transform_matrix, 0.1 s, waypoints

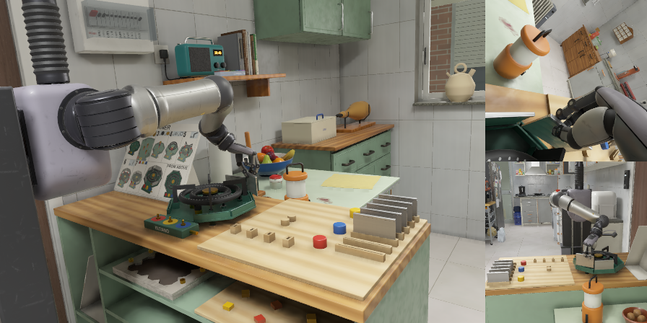R 607 -30 107, 1 -13 -99, 69 -71 10, 0, tips 11 31 104, 22 39 104, 3 44 105, -8 36 47. Base. Camera -287 -789 390, 74 65 -20, 65 -76 -8
matrix: 0.721 0.693 0.009 0.607 0.687 -0.714 -0.135 -0.030 -0.087 0.104 -0.991 0.107; gripper: 0.000; thumb: 0.011 0.031 0.104; index: 0.022 0.039 0.104; middle: 0.003 0.044 0.105; ring: -0.008 0.036 0.047
base: 0.000 0.000 0.000

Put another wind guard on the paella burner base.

matrix: 0.827 0.559 -0.050 0.608 0.545 -0.821 -0.168 -0.031 -0.135 0.111 -0.985 0.105; thumb: 0.016 0.050 0.096; index: 0.017 0.031 0.100; middle: 0.004 0.034 0.099; ring: -0.008 0.034 0.048
